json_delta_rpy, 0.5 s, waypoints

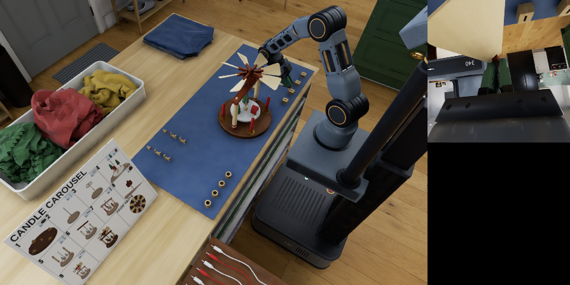R 340 -166 118, -65 -5 -76, 5 -100 2, 7. Base. Camera 66 910 1083, 32 -50 -81, -84 -54 0

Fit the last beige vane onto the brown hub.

{"arm": {"position": {"x": 6.5, "y": -63.3, "z": 127.7}, "rotation": {"roll": -4.7, "pitch": 12.0, "yaw": 24.5}, "grip": 0.00}, "base": {"forward": 0.1, "left": 0.0, "turn_left": 0.0}}
